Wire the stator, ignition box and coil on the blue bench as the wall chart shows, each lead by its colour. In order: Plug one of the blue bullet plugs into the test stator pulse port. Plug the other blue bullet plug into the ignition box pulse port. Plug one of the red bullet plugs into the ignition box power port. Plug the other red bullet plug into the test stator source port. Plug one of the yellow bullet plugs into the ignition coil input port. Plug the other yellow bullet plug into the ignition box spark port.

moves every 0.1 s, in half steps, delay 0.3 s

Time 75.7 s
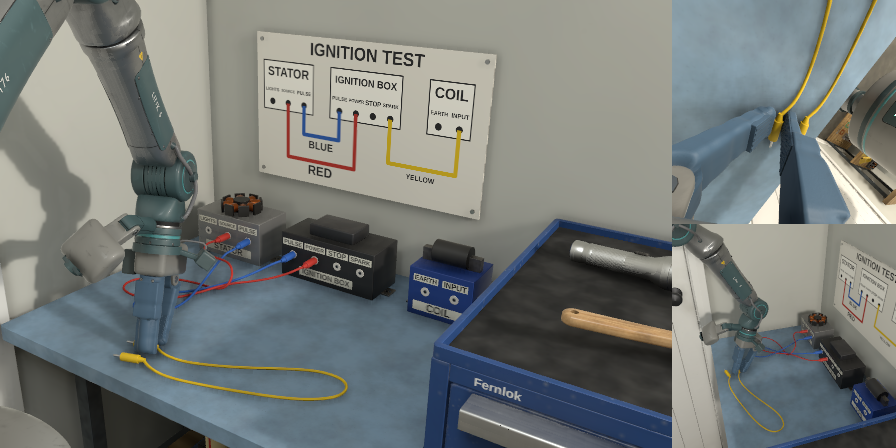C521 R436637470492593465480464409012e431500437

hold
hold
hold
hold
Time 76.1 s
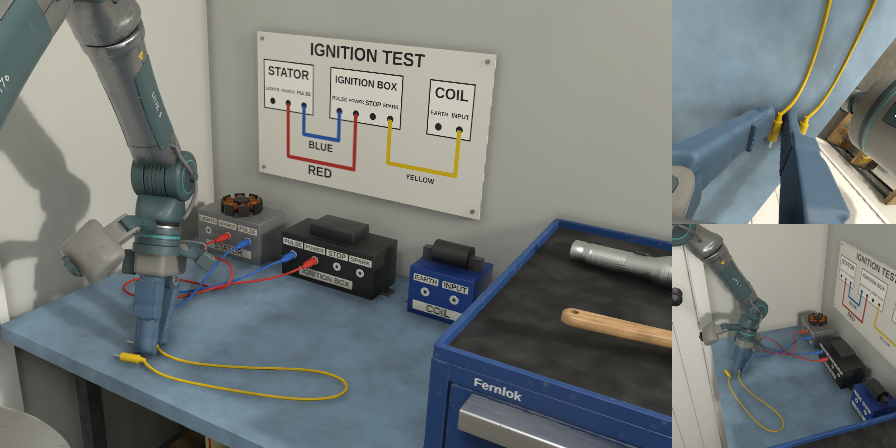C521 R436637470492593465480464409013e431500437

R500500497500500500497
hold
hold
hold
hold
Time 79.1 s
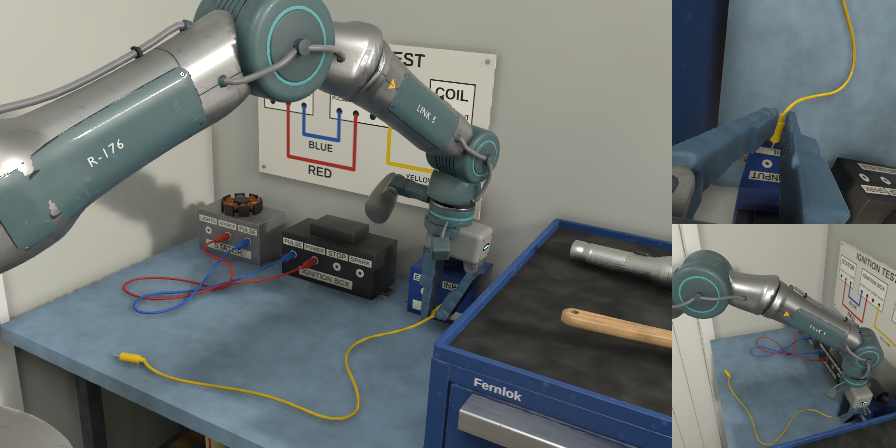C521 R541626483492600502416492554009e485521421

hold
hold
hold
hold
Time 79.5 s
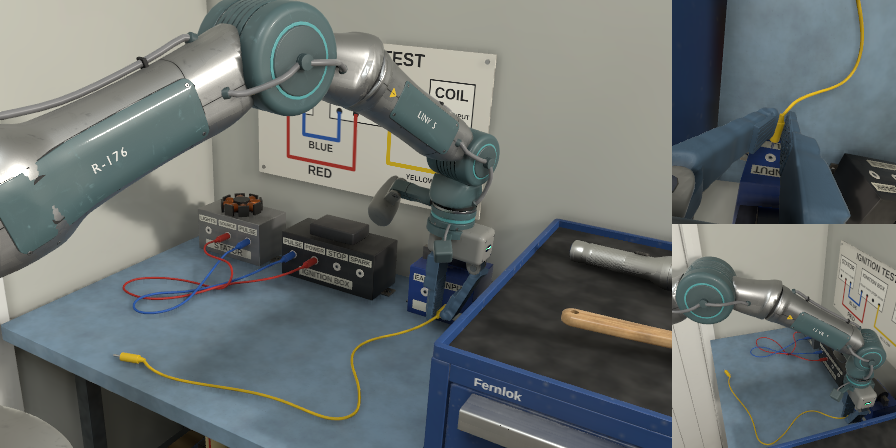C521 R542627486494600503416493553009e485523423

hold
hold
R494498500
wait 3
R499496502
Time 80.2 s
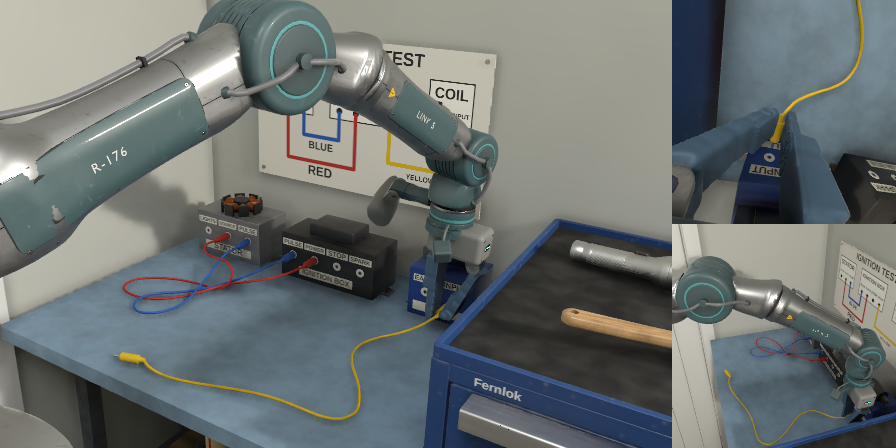C521 R542628486494600503415493553009e485523423

R499496504
R500498506
R502498507
R502496510
R501498508500502500500
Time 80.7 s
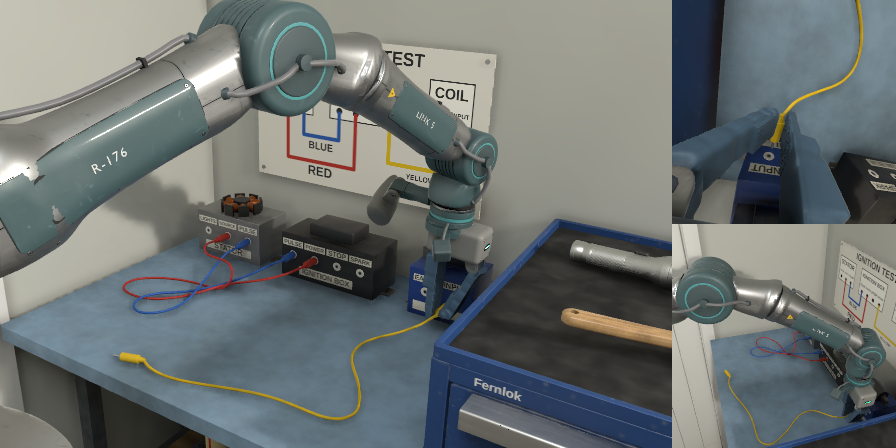C521 R542627487494600503415493553009e485524423

R503498508
R503496508
R503496508
R502498507
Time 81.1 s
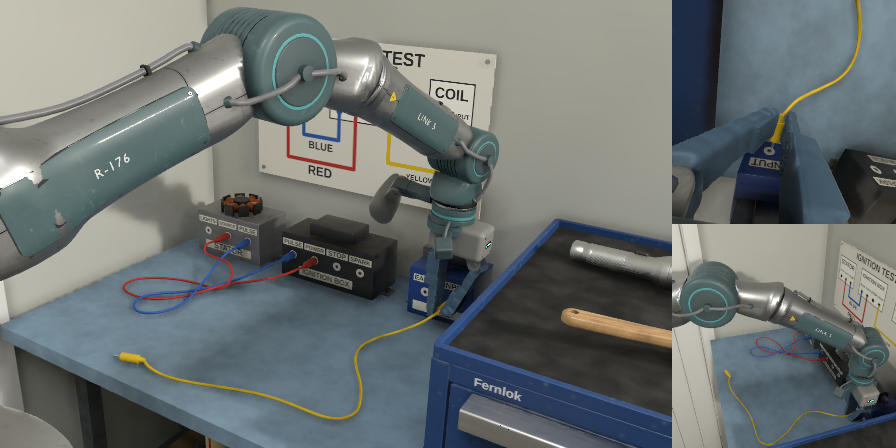C521 R543627489494600503415493553009e485526424

R502496510
R502496510
R502496510
hold
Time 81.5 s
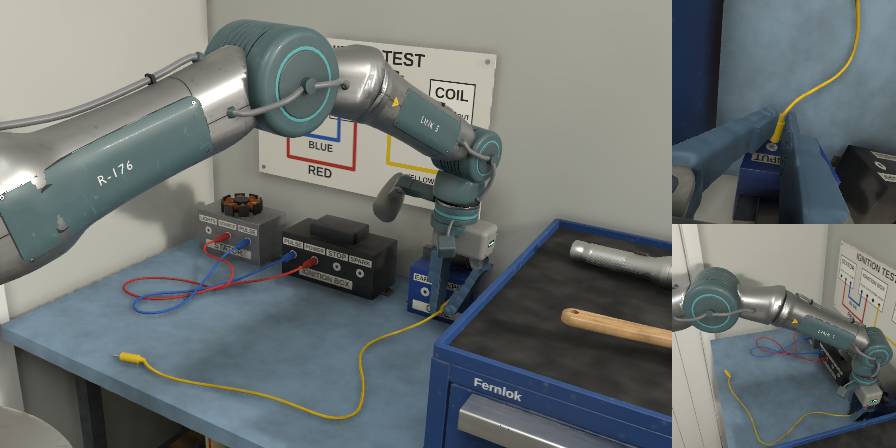C521 R544627490494600503416493554009e486529425

hold
R499498504503498500507
hold
R497496503
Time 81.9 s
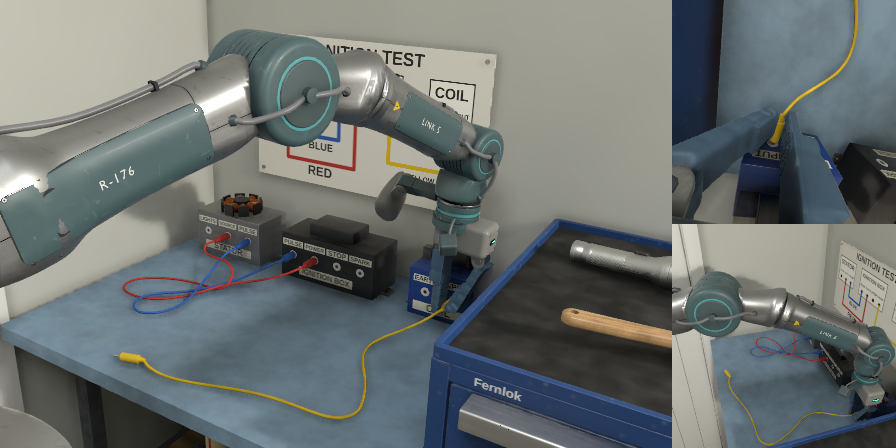C521 R545627491494600503416493554009e486531425

R494498500
R494500498
R493504496
R494506498
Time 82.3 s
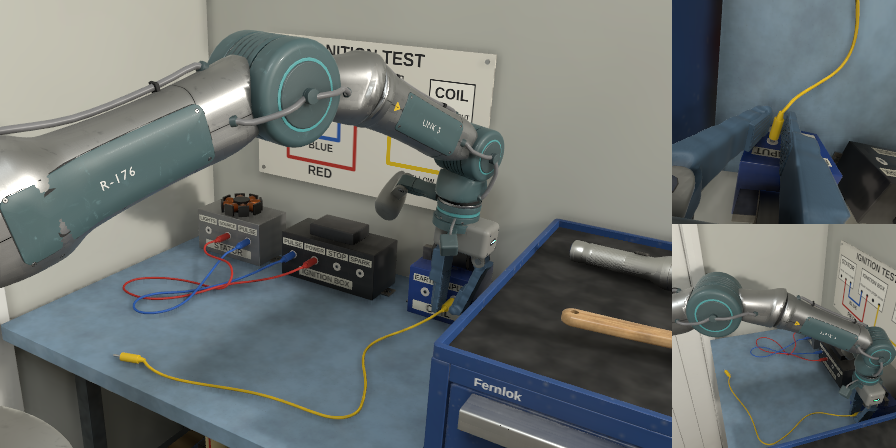C521 R545628492494600504416493553016e486531425

R495504496500498500500
hold
hold
hold
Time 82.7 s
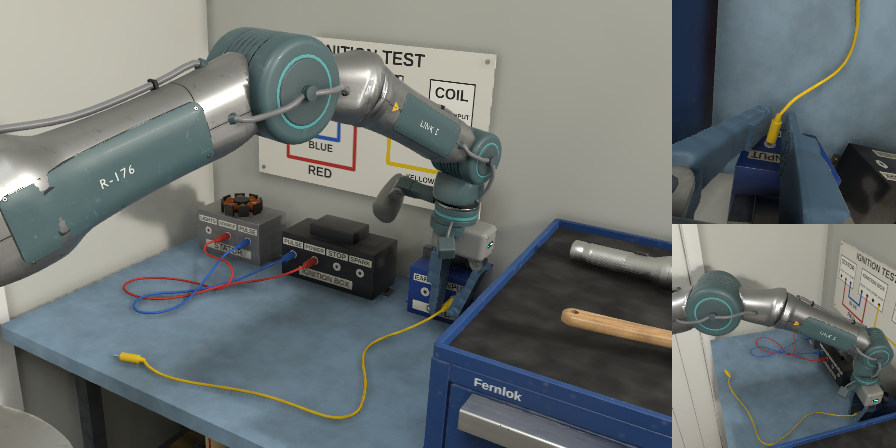C521 R544629492494600504416493553016e486531425

R498498499500500500484
hold
hold
hold
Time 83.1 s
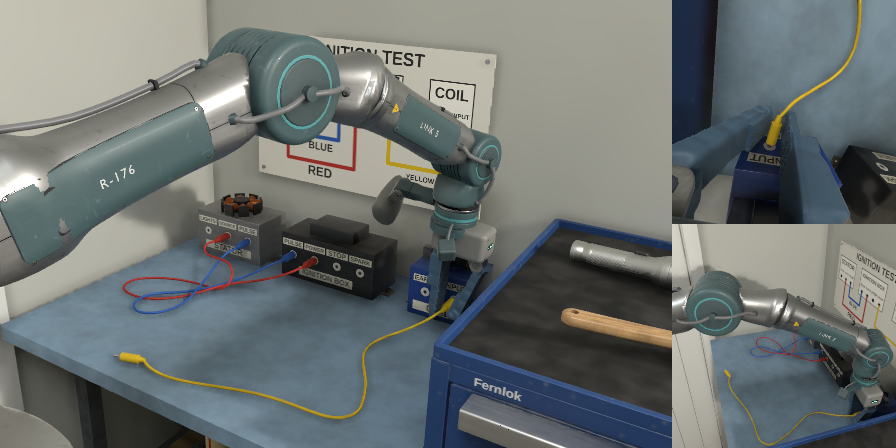C521 R544629492494600504415493552016e486531425

hold
hold
R497496503
R499494507
R501494511
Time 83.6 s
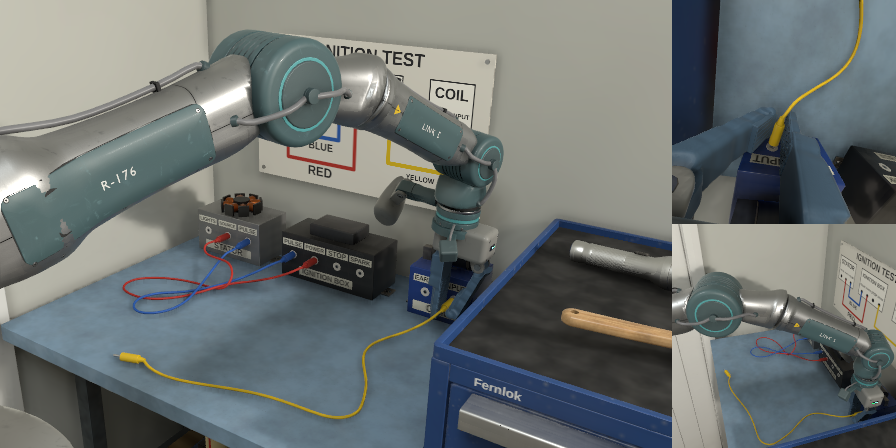C521 R545629491494600504415493553011e486531425

R502492515
R504492517
hold
R499494510
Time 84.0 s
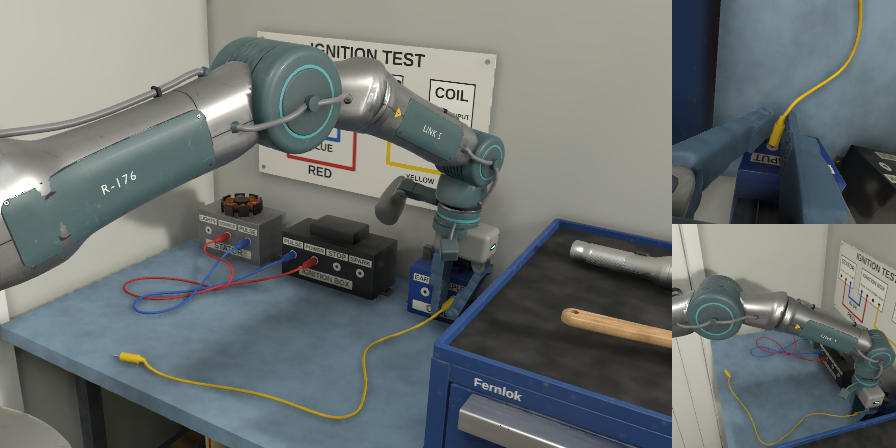C521 R545629492493600503415493553011e486533426

R496496505
R493496502
R491498498
hold
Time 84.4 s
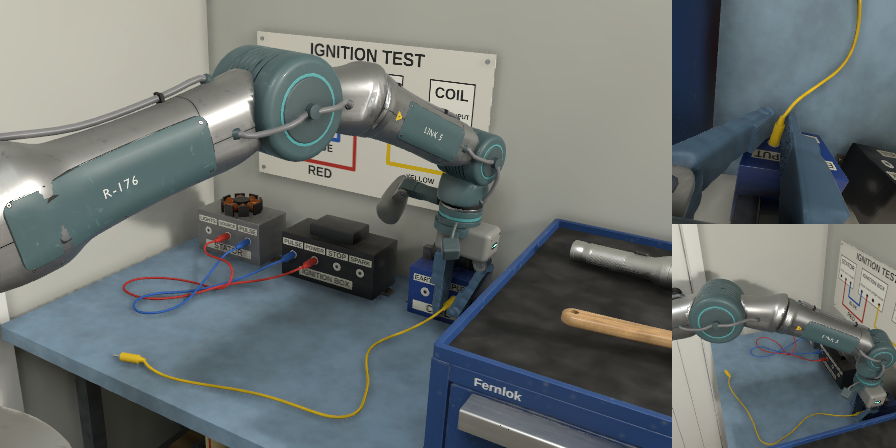C521 R546629493493600503415493553011e487535426

hold
R490496499500500500513
R490496502
hold
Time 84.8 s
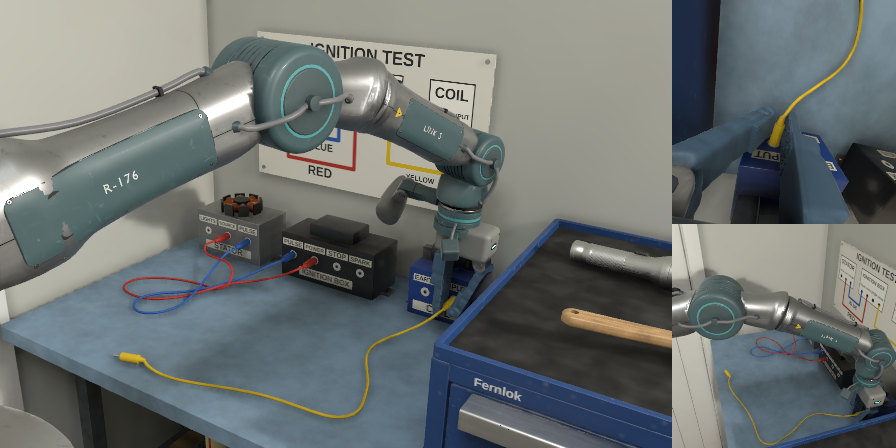C521 R546629493494600504415493553011e486533426

hold
hold
hold
R498498499
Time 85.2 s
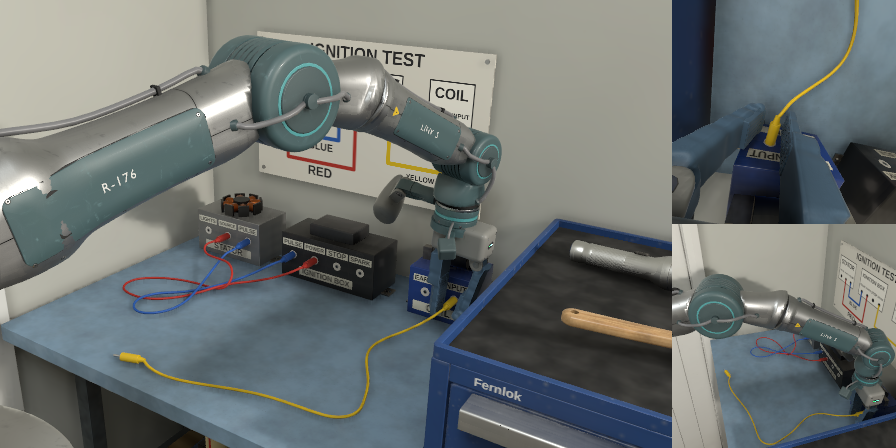C521 R545629493494600504415493553024e486533426

hold
hold
hold
R495474496501498498500
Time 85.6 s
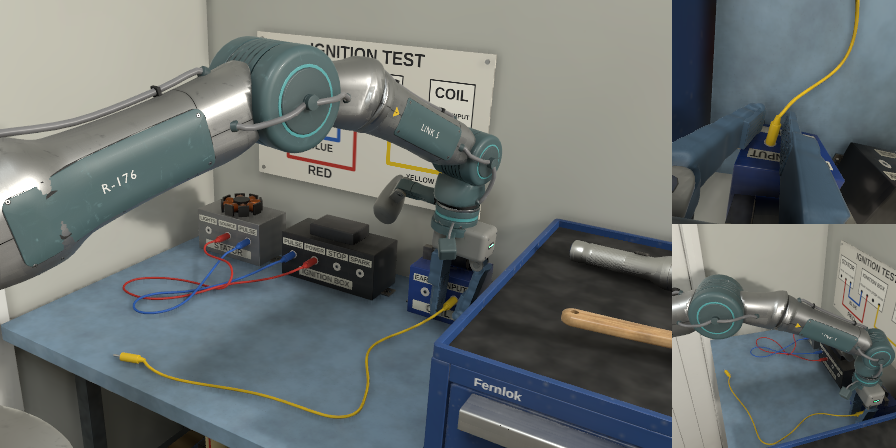C521 R545629493494600504415493553024e486533426

R487450491501494498500
R456440483497480500500
R422450477493466505500
R396470473492456506500
R383488469491450511500
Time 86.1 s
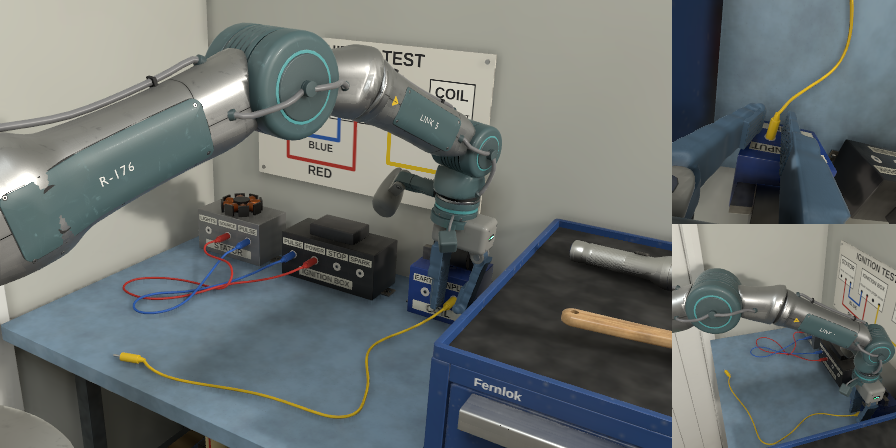C521 R545626493494600504415493552024e485528425

R379498468489448512500
R379500468492448512500
R379500468492448512500
R380500470492448512500
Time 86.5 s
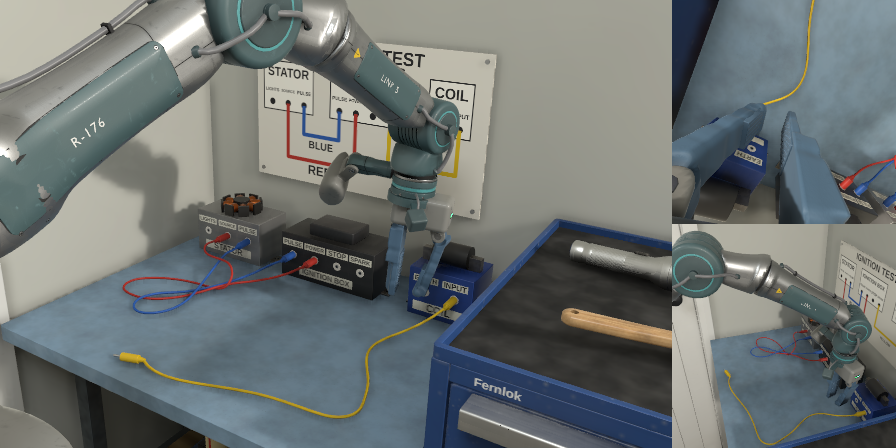C521 R524618487490599497403491522024e475511424

R382500471495446512500
R382500468495444512500
R382500468495444512500
R383502469495444512500
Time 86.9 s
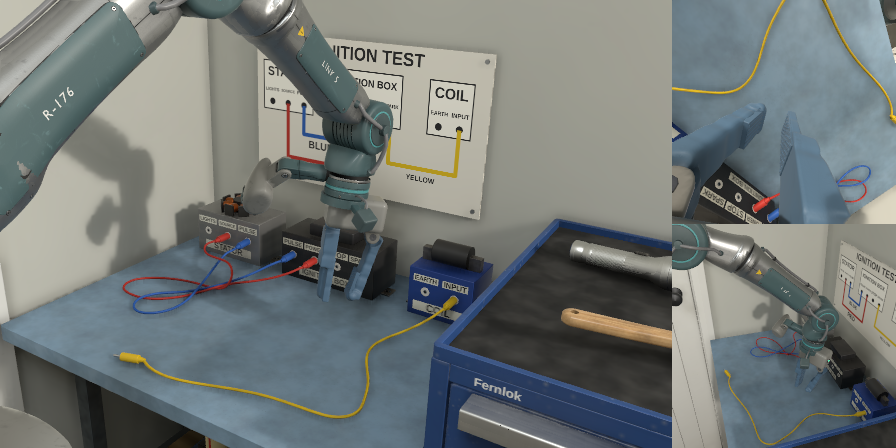C521 R501618481486598488402485488024e464501424

R385502471497442513500
R386502472497442513500
R387500471497442513500
R387502471497442513500
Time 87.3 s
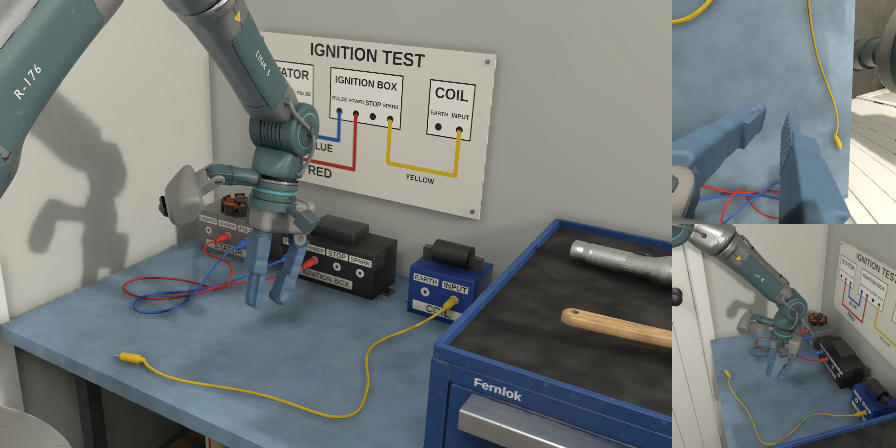C521 R476619475486597480417477450024e451493425

R399508473497446513500
R416516477496452510500
R442522484495468509500
R468526491495482506500
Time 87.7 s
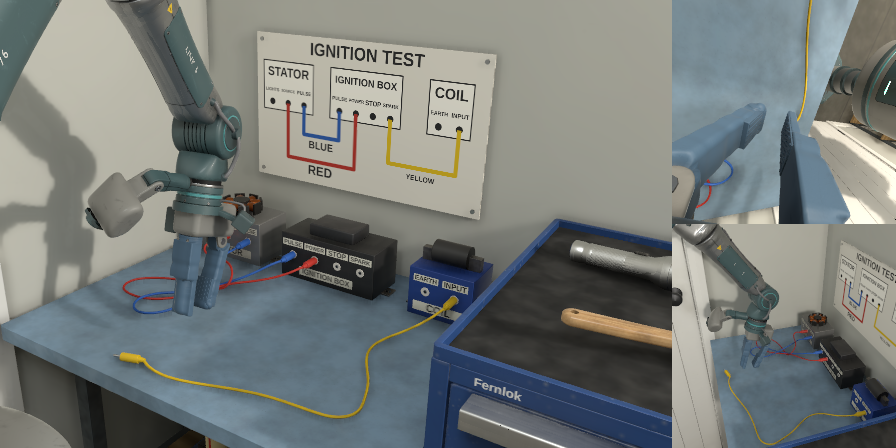C521 R448620468489595471453469417024e437489425

R488516495
R498504496
hold
hold
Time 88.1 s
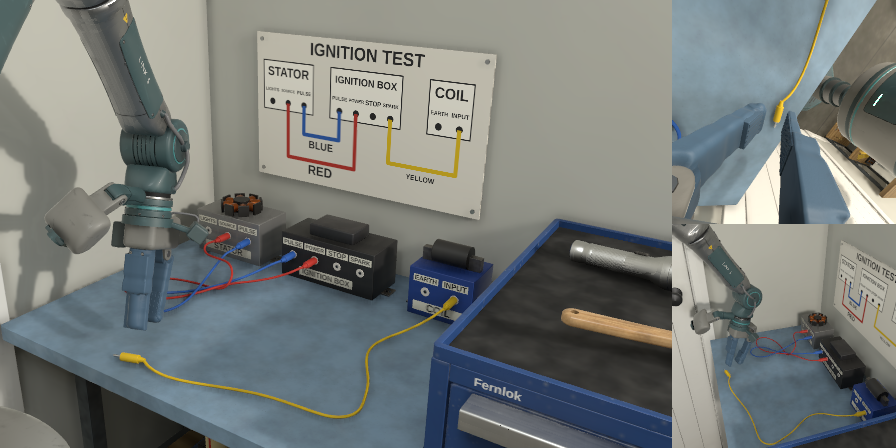C521 R435624465492594466477465409024e430491429

hold
hold
hold
R503498497
hold
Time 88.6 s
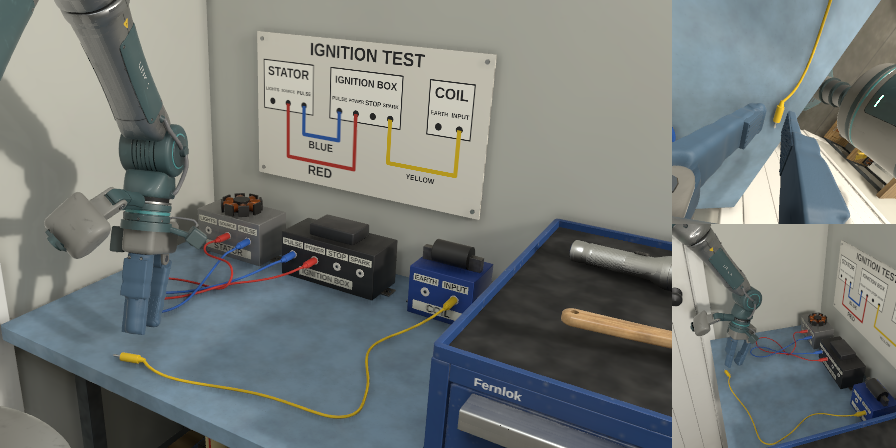C521 R434626465492593465479464409024e430491429

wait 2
R501514490500500500489
R502530483500498500500
R502536480
R500534482
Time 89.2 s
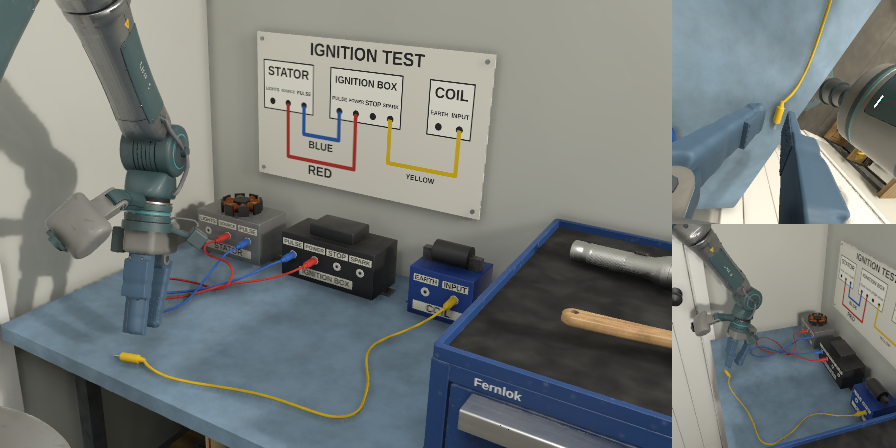C521 R434626465492593465479464409024e430491430

R499526486
R499518489
R498510493
R500506494
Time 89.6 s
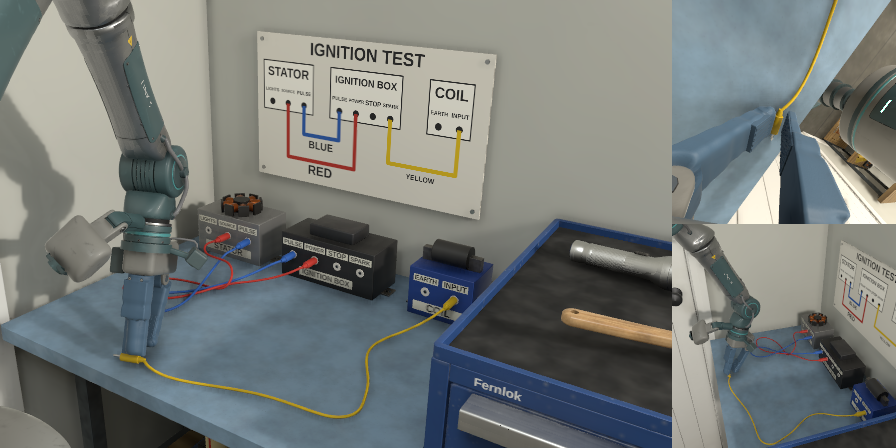C521 R434634462492593465480464409013e430495432

hold
hold
hold
R501500496500500500497
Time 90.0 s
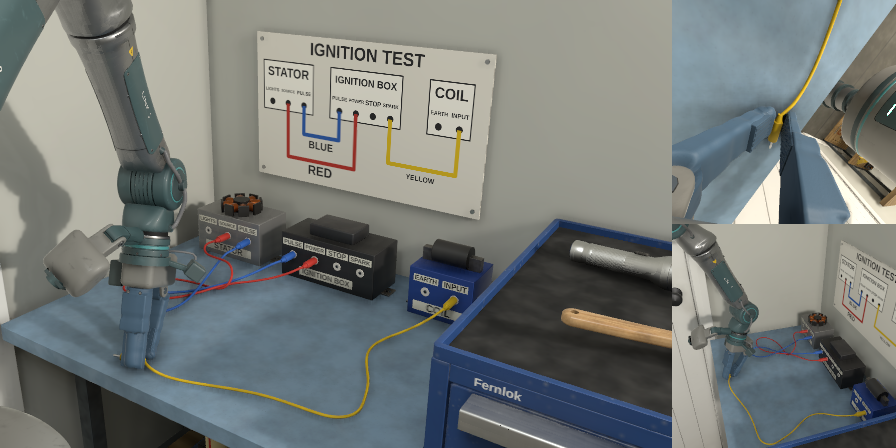C521 R434637461492593465480464409012e431496434

hold
R501500496500500500497
hold
R500500497498500499497
hold
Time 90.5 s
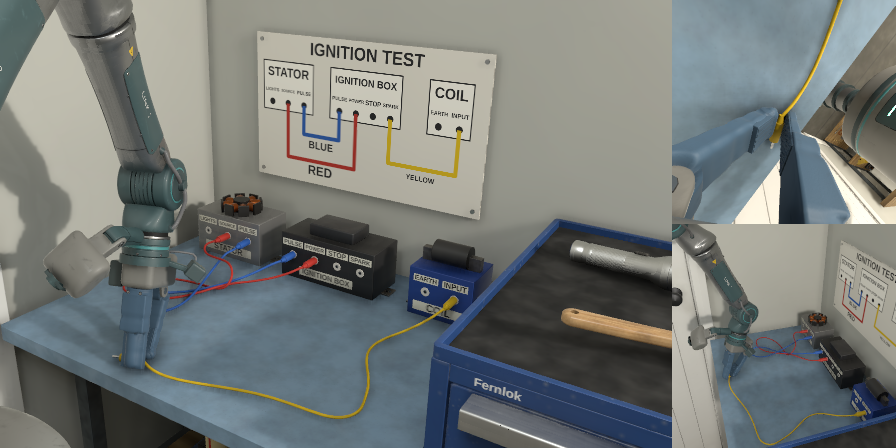C521 R434637460492594465480465409010e431496433

R500500497500500500500
hold
hold
hold
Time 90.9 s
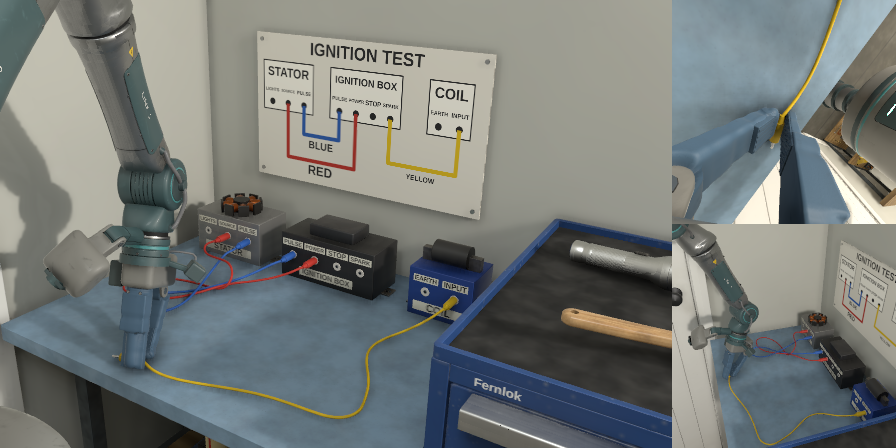C521 R434637460492593465480464409009e431496434

R501478498503502500500
R504456501507506498500
R522442511508526494500
R541444523508548491500
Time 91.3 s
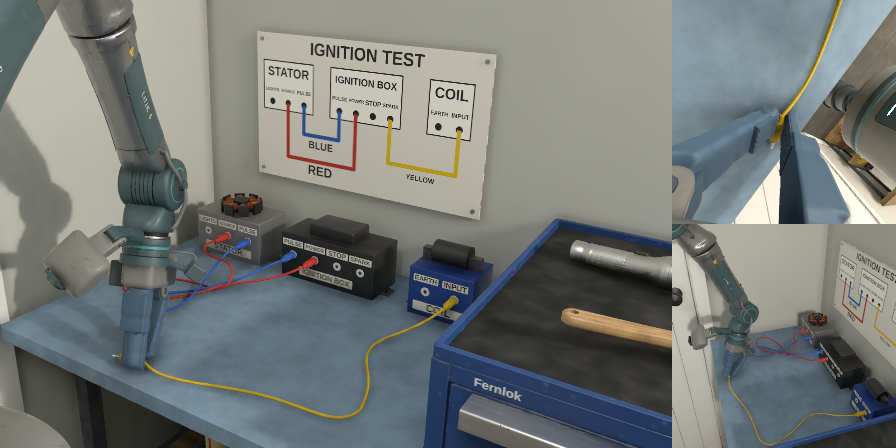C521 R434637460492593465480464409009e431496434

R563458537507562492500
R575476545505568494500
R583490548502568494500
R583494548502568494500
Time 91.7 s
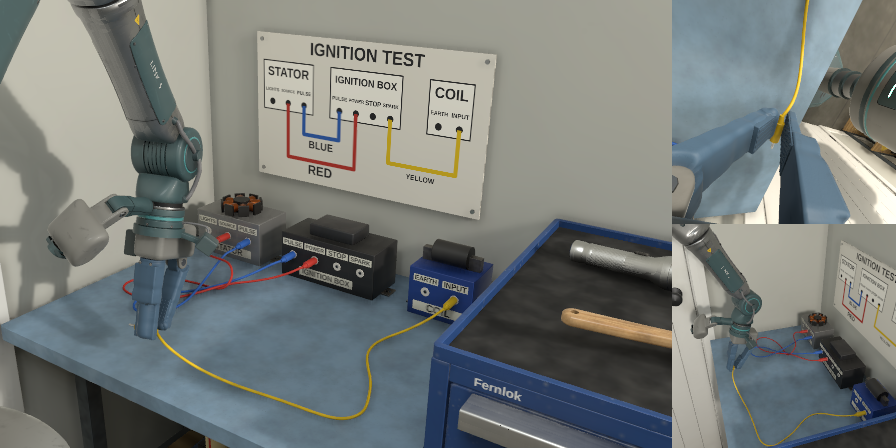C521 R440625464489596473455471415009e433489426

R583496548501566496500
R584494550503566497500
R587496550503566497500
R588496551503566497500
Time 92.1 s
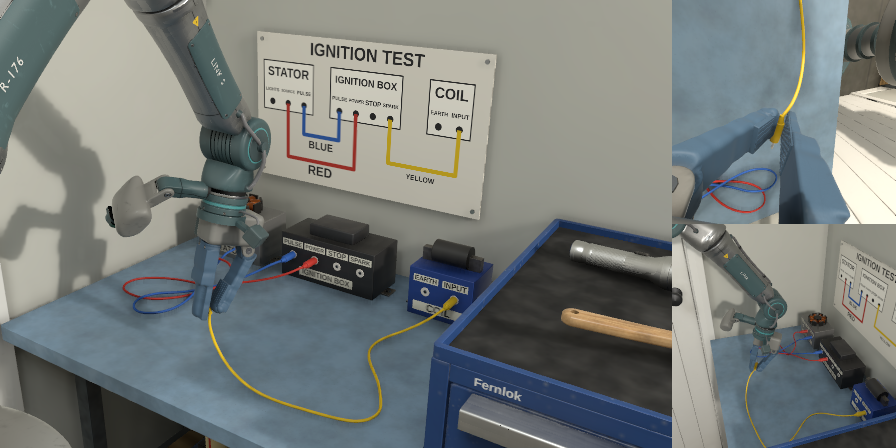C521 R458623475481597482418474449009e445492426

R587496552504564498500
R587496552506562500500
R589498554504562501500
R586502557503560503500
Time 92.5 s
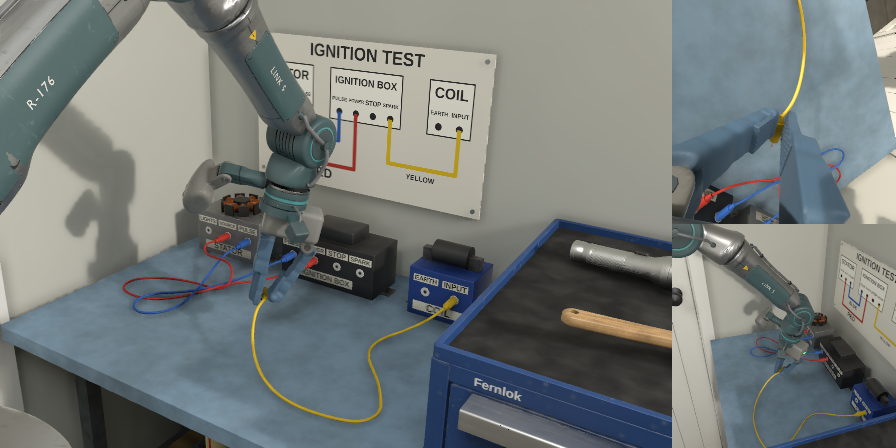C521 R475623485476597492404476490009e456499427

R576510559506552502500
R560516556507542501500
R541518547507524498500
R522516535505506497500
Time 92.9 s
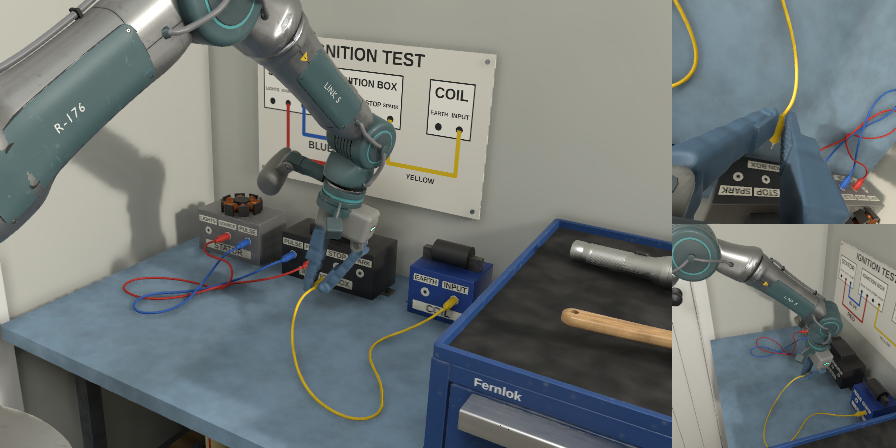C521 R497623499474596507412473539009e467508428

R508508518
R500500506503498497500
hold
hold
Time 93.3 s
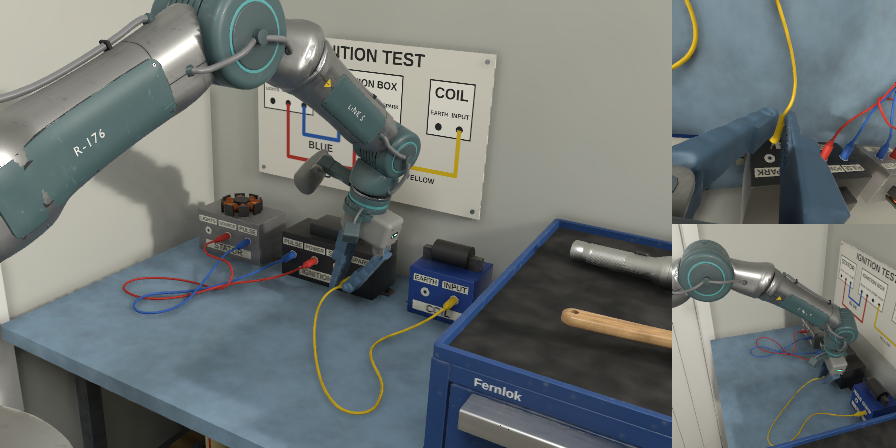C521 R505627508476596514419472551009e472519431

hold
hold
hold
hold
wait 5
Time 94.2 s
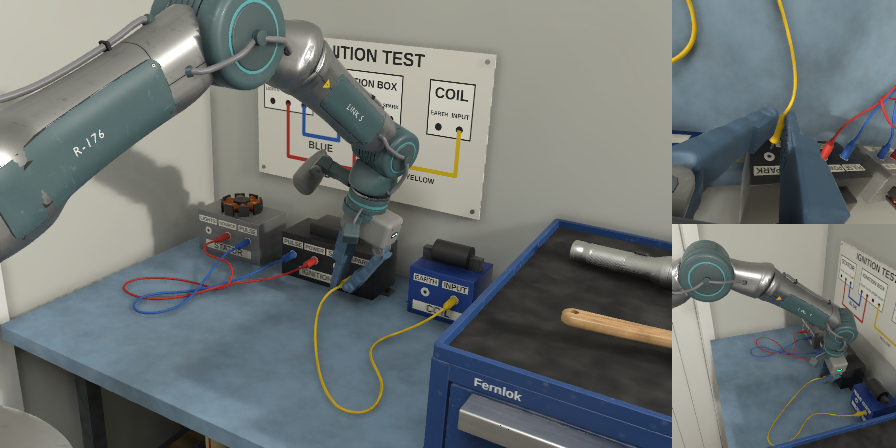C521 R505627509477596514418472550009e472519431

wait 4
R499496502
R502496504
R503496505
R505498507
R505496507
R505496507
R503498505
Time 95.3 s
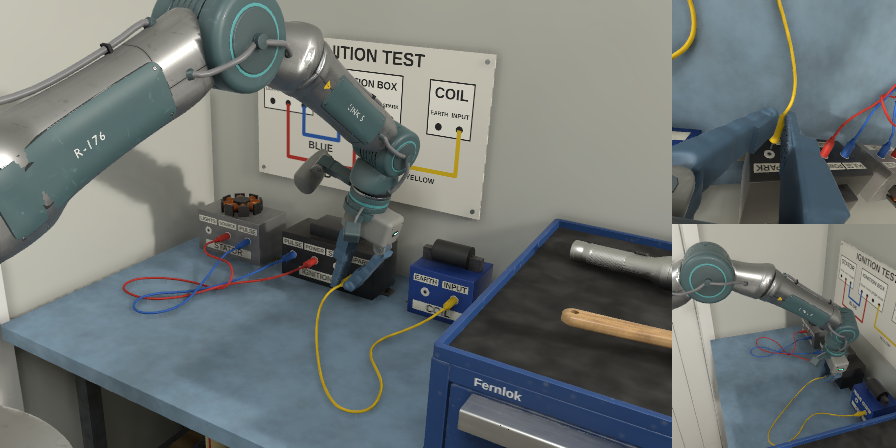C521 R506627510476596514418472550009e472520432

R503498508
R503498508
R505496507
R505496510
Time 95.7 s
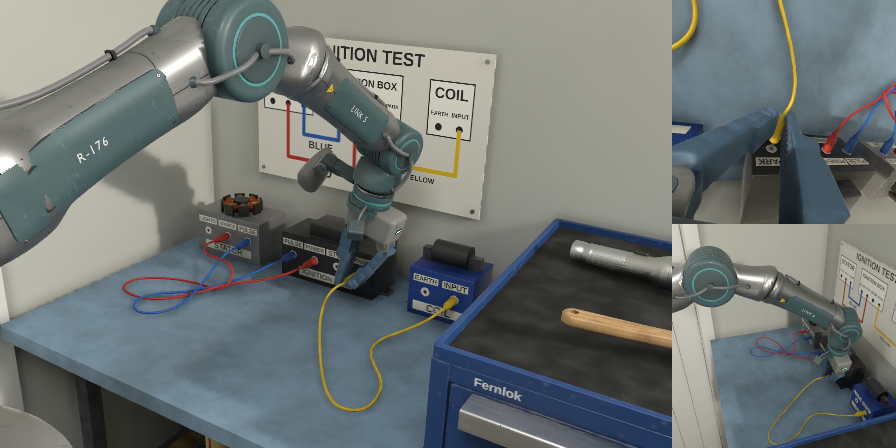C521 R507627512476596514418473550009e473523433

R505496510
hold
hold
R502496501503500500507
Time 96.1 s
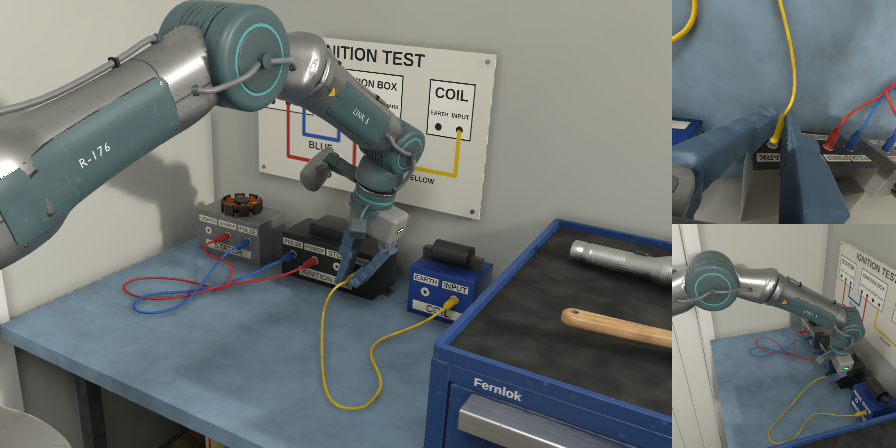C521 R508627513476596514418472550009e473526434

hold
hold
R497498500
R493500499
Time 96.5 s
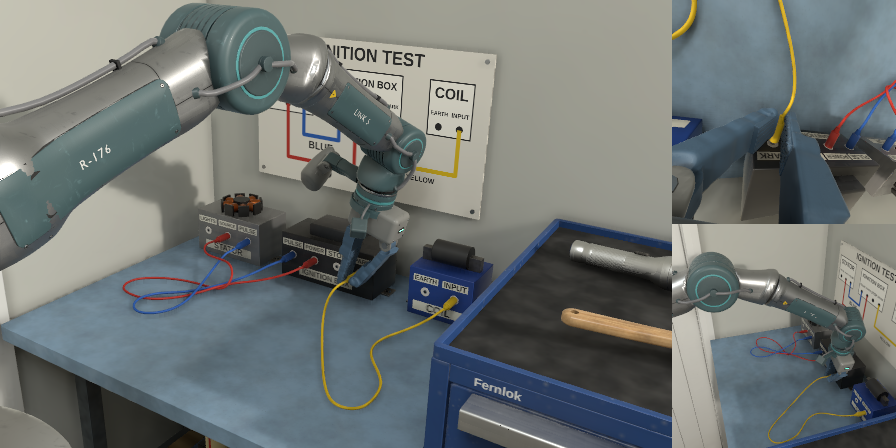C521 R508627514476596514418472550009e473526434

R493504499
R494506498
R497504497
hold
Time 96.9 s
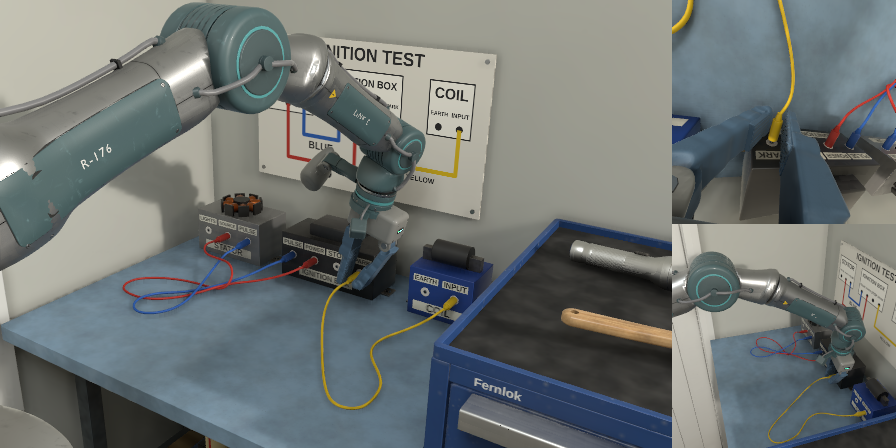C521 R508627514476596515418472550016e473526434

R500498497500500500484
hold
hold
hold
hold
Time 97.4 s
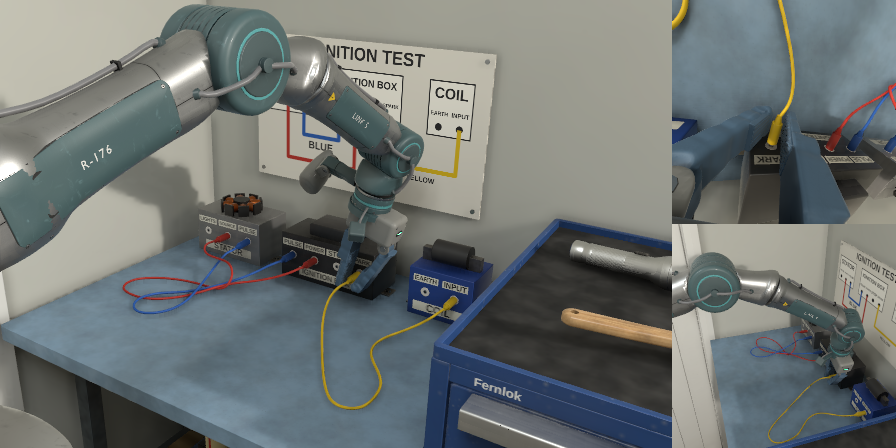C521 R508629514476596515418472550016e473526434

hold
hold
hold
R498496499
R500496503
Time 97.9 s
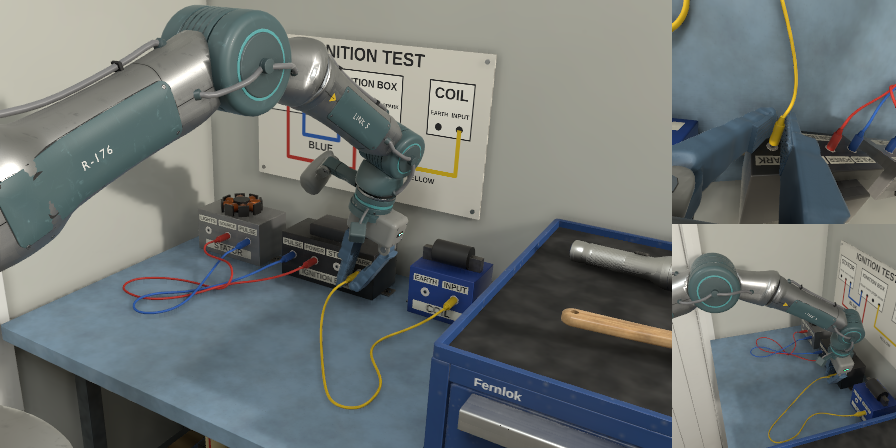C521 R508629514476596515418472550011e473526434

R503494508
R505492512
R508492515501500498500
hold
hold
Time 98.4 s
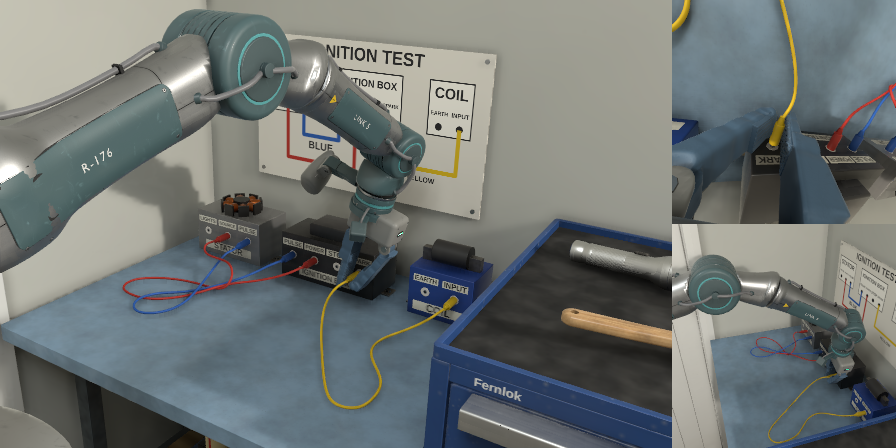C521 R508629514476596514418472551011e473527434

R502494507
R497496500
R497496497
R494496495
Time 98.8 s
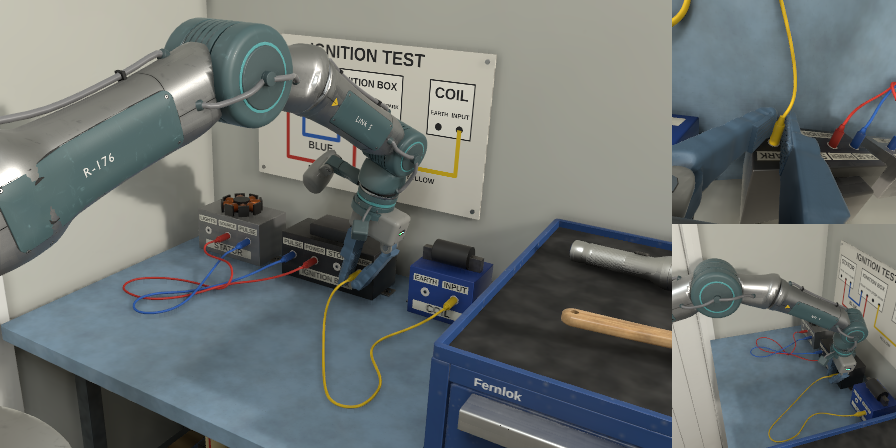C521 R509629515476596514418472551011e474530435

hold
hold
R494496498500500500513
R496496499
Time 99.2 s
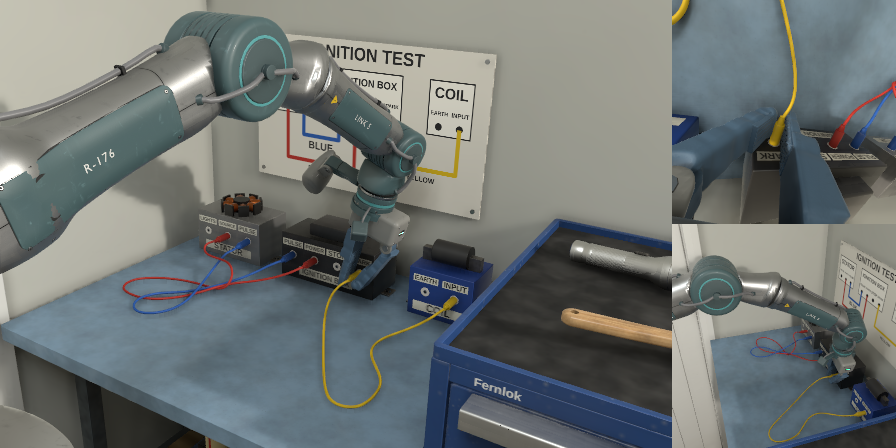C521 R509629515476596515418472551011e473528435

hold
R497498500
hold
hold
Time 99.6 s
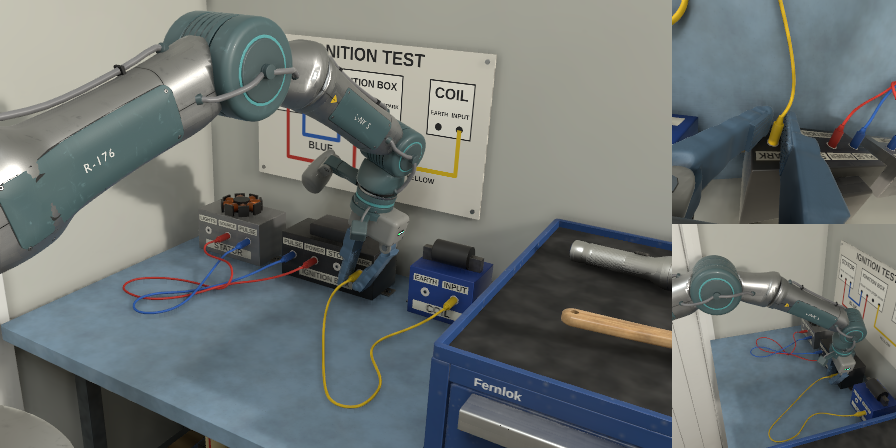C521 R508628515476596514418472551023e473528435

hold
hold
R501478493
R502458489
R500436479
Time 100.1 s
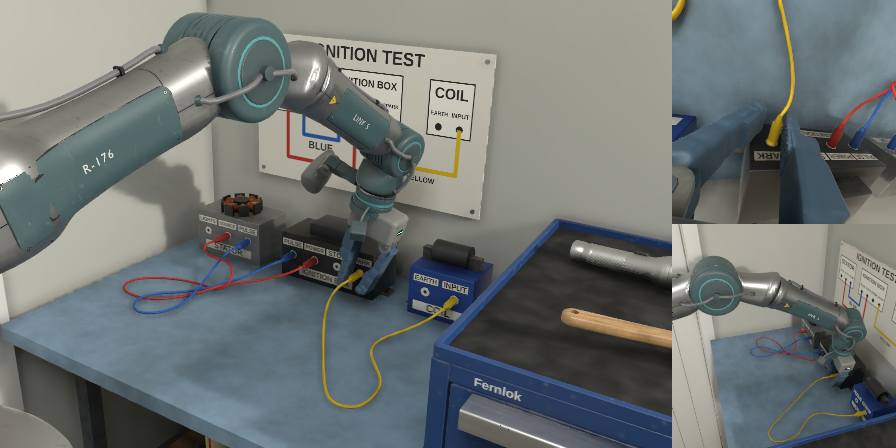C521 R508629516476596514418472551024e473528435

R492424467
R477418451
R462420440
R455424436
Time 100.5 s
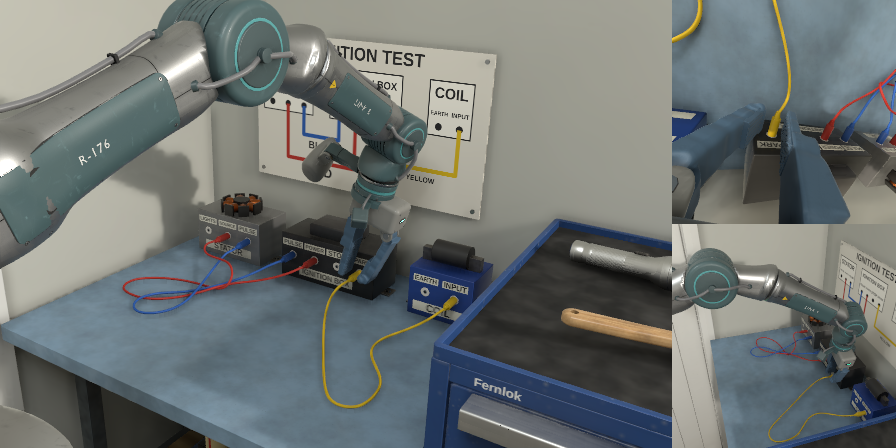C521 R508621513477596515418472551024e472522432

R452430434
R452438437
R457446443
R467458455
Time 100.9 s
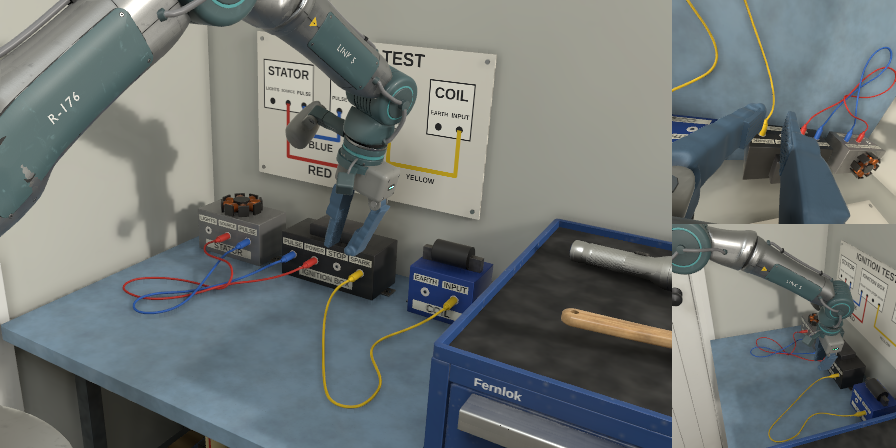C521 R502604502477596515418472551024e466501422

R477468469
R486482482
hold
hold
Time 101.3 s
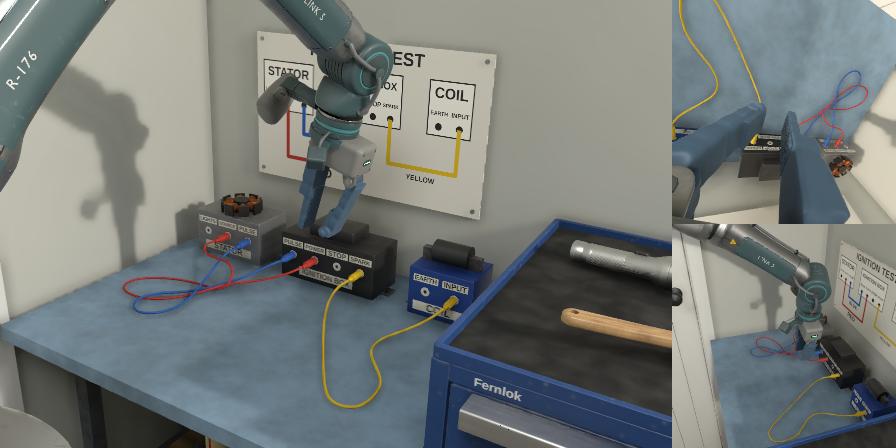C521 R493593490477596515418472551024e458486412

hold
hold
hold
hold
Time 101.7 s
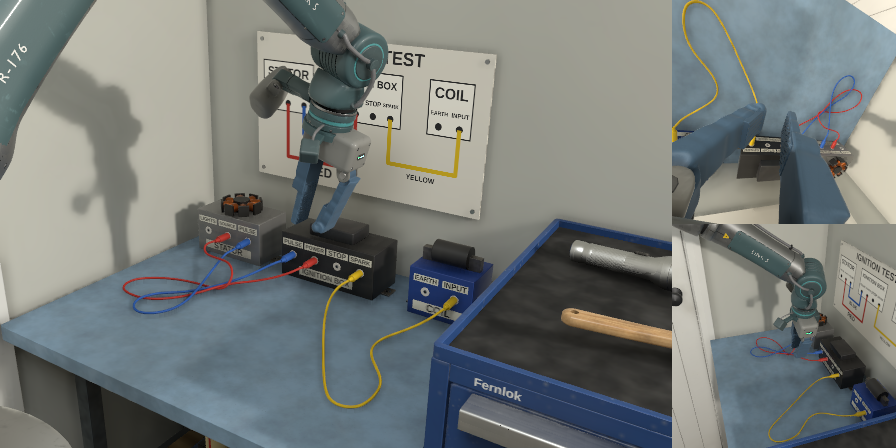C521 R491591488476596515418472551024e457484410

hold
hold
hold
hold
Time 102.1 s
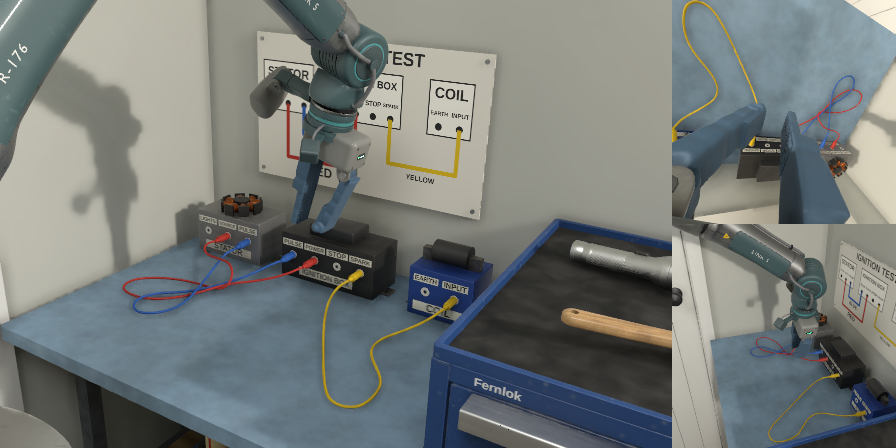C521 R491591488476596515418472551024e457484410

hold
hold
hold
hold
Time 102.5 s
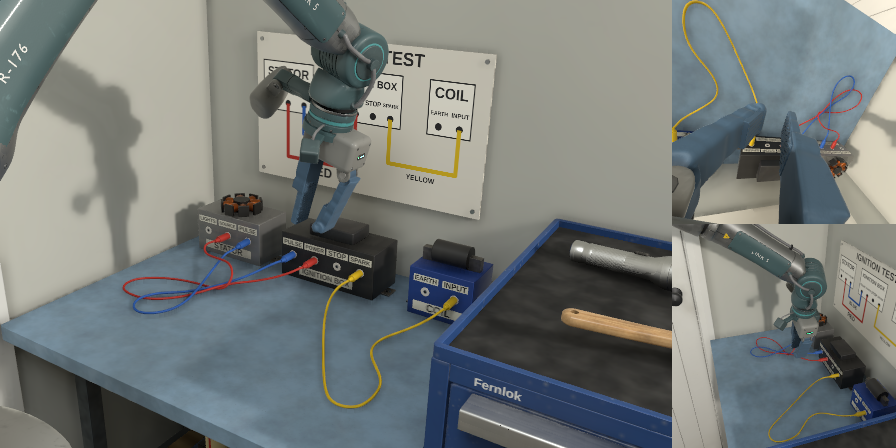C521 R491591488476596514418472551024e457484410

done
